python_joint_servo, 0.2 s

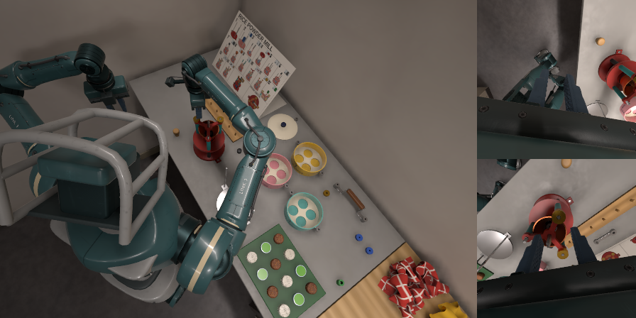R joints 103 -3 -89 67 -78 95 124, 470 80 253, 0 0 -100, 81 59 0, 44. L joints 119 72 -86 128 117 -108 -74, 301 282 311, 0 0 -100, 71 -70 0, 25. Torso joints 385. Base. Camera 9 -249 1020, 42 13 -90, 46 -88 9
right.servo_j([1.795, -0.046, -1.553, 1.171, -1.368, 1.661, 2.165])
right.gripper.move(0.044)
left.servo_j([2.068, 1.264, -1.496, 2.241, 2.045, -1.893, -1.287])
left.gripper.move(0.025)
torso.move(0.385)
base.move(0.000, 0.000, 0.000)

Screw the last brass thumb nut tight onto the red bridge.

right.servo_j([1.809, 0.083, -1.535, 1.283, -1.360, 1.688, 2.049])
right.gripper.move(0.048)
